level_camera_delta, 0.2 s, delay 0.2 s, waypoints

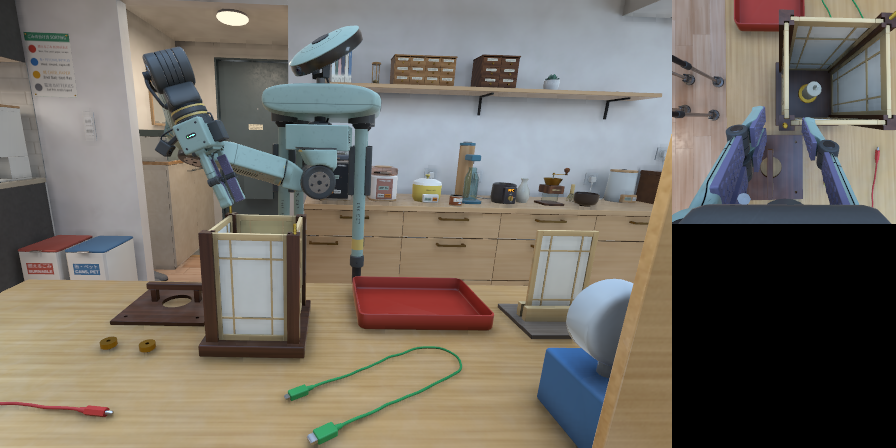R -209 112 659, 39 92 -3, 1 -4 -100, 40. Base. Camera 1159, 1 24 97, 100 -3 0

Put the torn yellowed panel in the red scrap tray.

R576494495504499486500 B500500500
